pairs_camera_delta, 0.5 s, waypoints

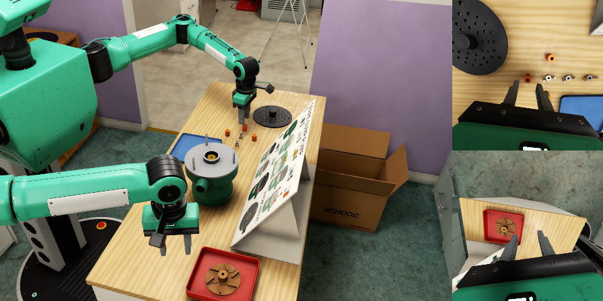R -111 216 838, 0 78 62, -100 4 -5, 42. L 69 -123 1457, -1 78 63, -46 56 -69, 36. Base. Camera 873, 1 -78 -63

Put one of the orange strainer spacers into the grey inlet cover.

R: position x=+0 y=+0 z=+0 rotation rx=+0.1 ry=+0.0 rz=+0.0 | L: position x=+3 y=+32 z=+26 rotation rx=+0.0 ry=+0.3 rz=+0.4 | base forward=+0 left=+0 turn_left=+0.0
